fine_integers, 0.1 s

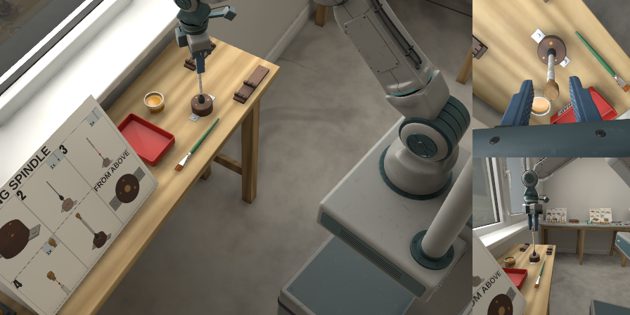R 636 121 187, 0 0 -100, -87 50 0, 40. Base. Camera -137 807 1276, 38 -41 -83, -74 -68 -1
63613,12124,18659,15759,-27156,54,3963,0,0,0

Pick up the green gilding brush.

63217,12430,21945,16221,-26860,-78,3063,3,0,-3
